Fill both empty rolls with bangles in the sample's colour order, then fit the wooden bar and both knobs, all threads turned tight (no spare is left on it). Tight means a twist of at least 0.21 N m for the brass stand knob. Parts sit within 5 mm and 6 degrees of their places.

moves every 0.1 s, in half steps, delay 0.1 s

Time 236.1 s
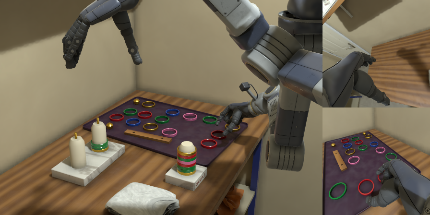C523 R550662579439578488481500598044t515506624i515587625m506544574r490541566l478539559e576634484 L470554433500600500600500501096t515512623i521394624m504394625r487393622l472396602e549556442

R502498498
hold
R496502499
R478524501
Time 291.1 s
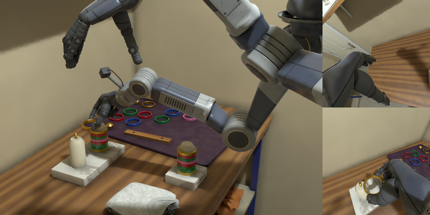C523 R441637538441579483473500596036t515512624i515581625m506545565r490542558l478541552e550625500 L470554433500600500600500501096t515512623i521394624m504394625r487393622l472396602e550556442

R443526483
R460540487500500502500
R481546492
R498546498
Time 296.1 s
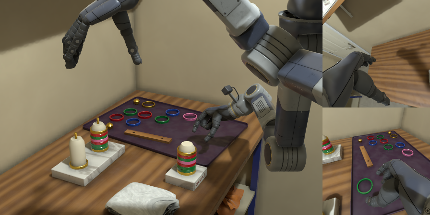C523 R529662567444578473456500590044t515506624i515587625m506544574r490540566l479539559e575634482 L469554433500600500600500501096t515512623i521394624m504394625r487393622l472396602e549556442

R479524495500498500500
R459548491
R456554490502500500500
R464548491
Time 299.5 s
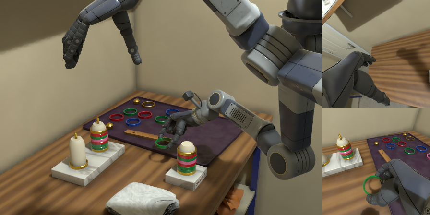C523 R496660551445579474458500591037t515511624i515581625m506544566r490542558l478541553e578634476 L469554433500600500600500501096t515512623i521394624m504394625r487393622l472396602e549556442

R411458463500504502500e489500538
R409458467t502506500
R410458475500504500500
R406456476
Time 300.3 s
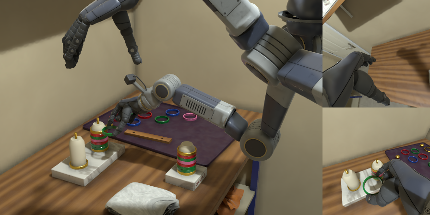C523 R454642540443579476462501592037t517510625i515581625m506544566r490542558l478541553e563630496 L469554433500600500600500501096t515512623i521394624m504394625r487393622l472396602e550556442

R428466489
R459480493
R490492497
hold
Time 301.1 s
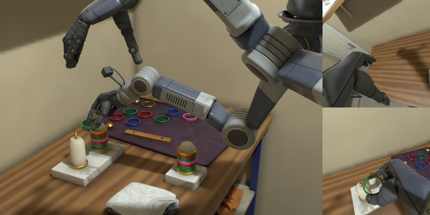C523 R441636539443579478463500593037t517510625i515581625m506544566r490542558l478541553e550625502 L470554433500600500600500501096t515512623i521394624m504394625r487393622l472396602e550556442

R504500498
hold
hold
hold
R475500491
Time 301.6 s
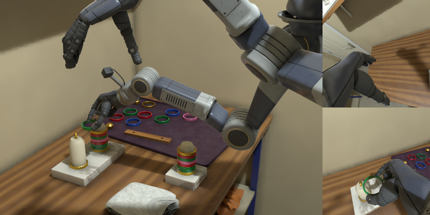C523 R441637539443579478463500593037t516510625i515581625m506544566r490542558l478541553e551625502 L470554433500600500600500501096t515512623i521394624m504394625r487393622l472396602e550556442

R447506483
R447520481
R462536485500502500500e476486505
R479542491
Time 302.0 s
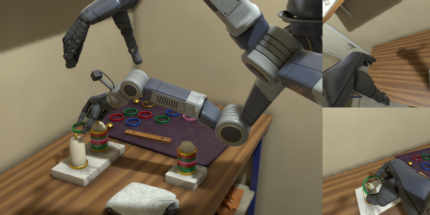C523 R432639537443579478463500593037t516510625i515581625m506544566r490542558l478541553e545622503 L469554433500600500600500501096t515512623i521394624m504394625r487393622l472396602e550556442

R493540495
R501542496
R504544498
R504544498500500500500
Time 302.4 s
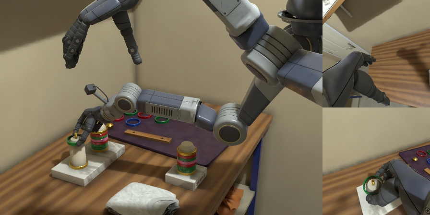C523 R429649535443579478464500593037t516510625i515581625m506544566r490542558l478541553e544622502 L470554433500600500600500501096t515512623i521394624m504394625r487393622l472396602e550556442

R504544498
R502544498
R502544498
R504538498t501507500
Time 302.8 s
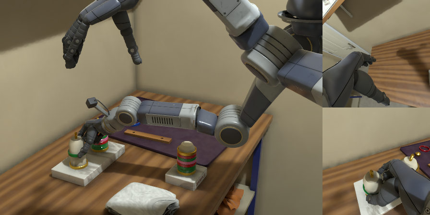C523 R429660535443579478464500593037t516510625i515581625m506544566r490542558l478541553e545622501 L469554433500600500600500501096t515512623i521394624m504394625r487393622l472396602e550556442

R504530499
R502516500
R502502498
hold
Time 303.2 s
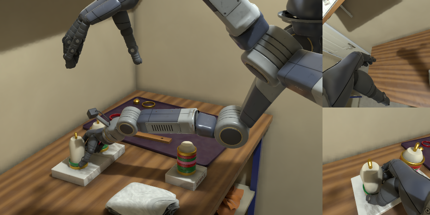C523 R429667535443579478464500593037t516510625i515581625m506544566r490542558l478541553e544623500 L470554433500600500600500501096t515512623i521394624m504394625r487393622l472396602e550556442

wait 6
Rt500503500i500497500
R502496498t500499500i500499500
Rt500498500i500502500
Rt500497500i500503500
Rt500497500i500504500
Ri500505500m500500502r500499502l500500501
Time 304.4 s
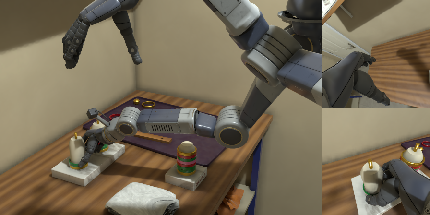C523 R429667535443579478464500593040t516508625i515583625m506544566r490542558l478541553e544623500 L470554433500600500600500501096t515512623i521394624m504394625r487393622l472396602e550556442

Rt499499500m500500505r500499504l500500503
Ri500502500m500500506r500499505
R510492501m500500505r500499505l500500503
R523480507
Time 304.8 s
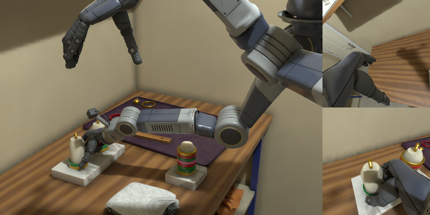C523 R429667535443579478464500593044t515506625i515587626m506544570r490541562l478541555e544623500 L470554433500600500600500501096t515512623i521394624m504394625r487393622l472396602e550556442

R538462513498502500500m500500502r500500502l500500502
R550442516498504500500r500500501
R562432524500506500500r500500501
R573434531500510500500l501499501e540516497
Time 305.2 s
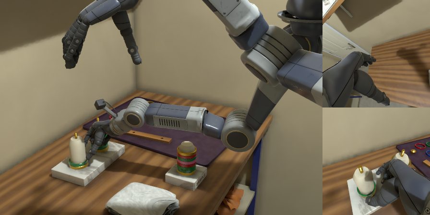C523 R436659538442579478465501594044t515506625i515587626m506544574r490540565l478541558e550626500 L469554433500600500600500501096t515512623i521394624m504394625r487393622l472396602e550556442

R579442536500514500500e540514495
R582452542500516500500
R585460547500514500500l500499501
R587462549500514500500
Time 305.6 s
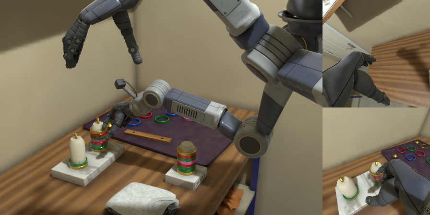C523 R453646547440579484475500597044t515506625i515587626m506544574r490540566l478540559e560629497 L470554433500600500600500501096t515512623i521394624m504394625r487393622l472396602e550556442

R589466549500516500500
R591474549500516498500l501500500
R591484549500514498500
R589498551500514500500
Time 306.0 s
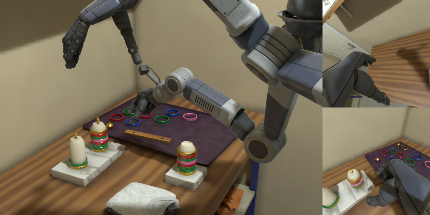C523 R472640558439579491486501599044t515506625i515587626m506544574r490540566l478539559e566631494 L470554433500600500600500501096t515512623i521394624m504394625r487393622l472396602e550556442

R589512551500514500500
R591518551500516500500
R591520549502516500500
R589520549500514500500
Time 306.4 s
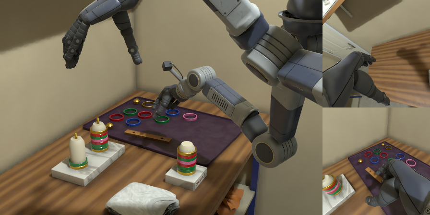C523 R492641570439579498498501600044t515506625i515587626m506544574r490540566l479539559e571633489 L470554433500600500600500501096t515512623i521394624m504394625r487393622l472396602e550556442

R589520549500514500500
R591520549500516500500
R591522549500516500500
R589522549502516500500
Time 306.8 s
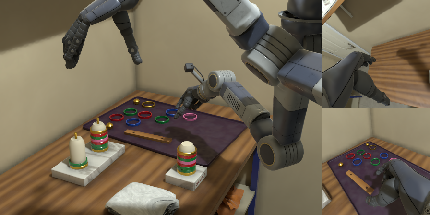C523 R512646582439579505509501600044t515506625i515587626m506544574r490540566l479539559e574633486 L470554433500600500600500501096t515512623i521394624m504394625r487393622l472396602e550556442

R589520549502516500500
R589520549500514500500e506498517
R589520551500514500500
R591520551500516500500
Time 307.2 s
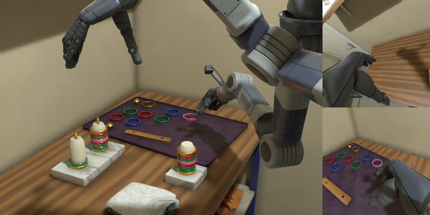C523 R531651593439579512520501598044t515506625i515587626m506544574r490540566l479539559e575633487 L470554433500600500600500501096t515512623i521394624m504394625r487393622l472396602e549556442

R591520549500516500500
R589520549500516498500
R589520549500516498500
R589518549502516500500
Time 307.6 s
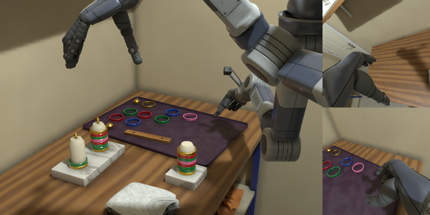C523 R551657605442579518531501595044t515506625i515587626m506544574r490540566l479539559e575632493 L470554433500600500600500501096t515512623i521394624m504394625r487393622l472396602e549556442

R587518545502514500500
R576518541500512500500
R554512529500510500500
R526504511
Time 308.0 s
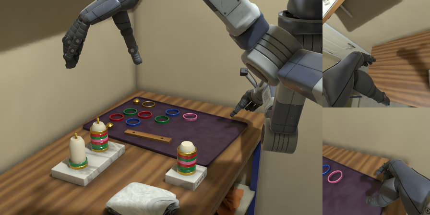C523 R569661616444579524541501591044t515506625i515587626m506544574r490540566l479539559e577630502 L470554433500600500600500501096t515512623i521394624m504394625r487393622l472396602e549556442

hold
hold
hold
R502498500
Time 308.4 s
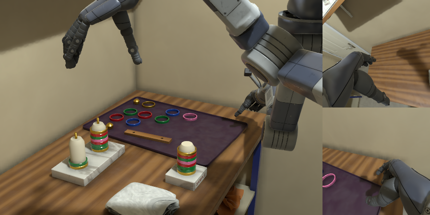C523 R572662618444579526543501590044t515506625i515587626m506544574r490540566l479539559e577629503 L469554433500600500600500501096t515512623i521394624m504394625r487393622l472396602e549556442

R502498500 B501499501
B506496511
B513490528
B520485542
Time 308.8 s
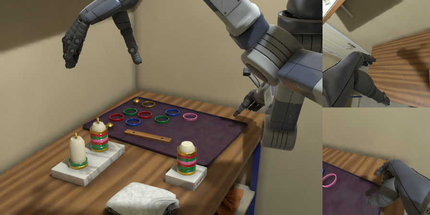C523 R570662618444579525542501591044t515506625i515587626m506544574r490540566l479539559e575629504 L469554432500600500600500503096t515512623i521394624m504394625r487393622l472396602e548556442

B522484545
B518487537
B510493520
B503493511
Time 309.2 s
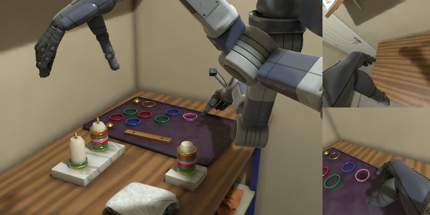C523 R535662620442579518530501595044t515506625i515587626m506544574r490540566l479539559e557629507 L458555423501600499599499515096t515512623i521394624m504394625r487393622l472396602e538556441

B499484518
B498472532
B499465540
B500465539
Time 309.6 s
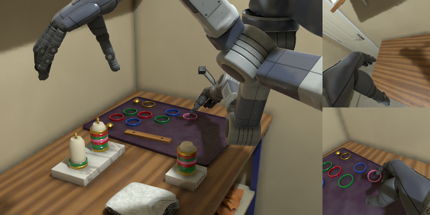C523 R525660621440578515524500597044t515506625i515587626m506544574r490540566l479539559e550629511 L461553419500600501598500521096t515512623i521394624m504394625r487393622l472396602e536556445

B500473530
B500487515
hold
hold
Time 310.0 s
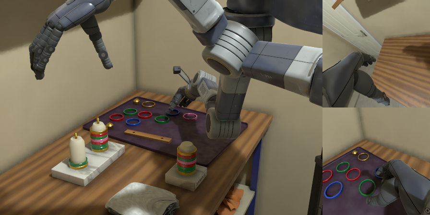C523 R503663629440579508515501599044t515506625i515587626m506544574r490540566l479539559e541629519 L457555423501600499595499530096t515512623i521394624m504394625r487393622l472396602e533556452

hold
hold
hold
hold
